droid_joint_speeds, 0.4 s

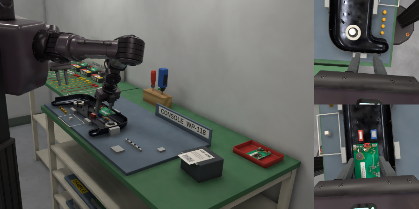R joints 57 101 -80 136 -47 -2 66, 335 -278 88, 24 34 -91, 81 -58 0, 60. L joints 106 22 -119 83 -59 35 29, 509 52 131, -20 -28 -94, -81 59 0, 30. Torso joints 772. Base. Camera -1024 -943 664, 90 26 -34, 29 -95 4

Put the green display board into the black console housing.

[0.28, -1.17, 0.08, -0.39, -0.49, -0.40, 0.66, 0.50, 0.01, 0.00, 0.00, 0.01, 0.00, 0.00, 0.00, 0.72, -0.002, 0.000, 0.000, 0.000]
